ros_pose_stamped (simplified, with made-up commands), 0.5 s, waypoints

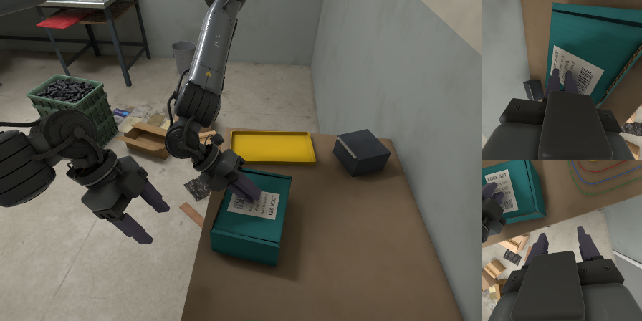R 428 -25 195, 44 16 -88, 34 -94 0, 59. L 513 189 114, 70 26 -67, -63 -23 -74, 13. Base. Camera 729 -185 651, -39 59 -70, 83 56 1
right_pose: {position: {x: 0.4277, y: -0.0247, z: 0.1949}, orientation: {x: -0.956, y: -0.165, z: -0.239, w: 0.040}}
right_gripper: {position: 0.0595}
left_pose: {position: {x: 0.5134, y: 0.1887, z: 0.1141}, orientation: {x: -0.749, y: 0.523, z: -0.231, w: 0.334}}
left_gripper: {position: 0.0133}
base: {forward: 0.0000, left: 0.0000, turn_left: 0.000}

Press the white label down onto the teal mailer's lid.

right_pose: {position: {x: 0.4278, y: -0.0245, z: 0.1948}, orientation: {x: -0.956, y: -0.165, z: -0.239, w: 0.039}}
left_pose: {position: {x: 0.5208, y: 0.1919, z: 0.1100}, orientation: {x: -0.749, y: 0.523, z: -0.232, w: 0.333}}
base: {forward: -0.0002, left: 0.0003, turn_left: 0.001}
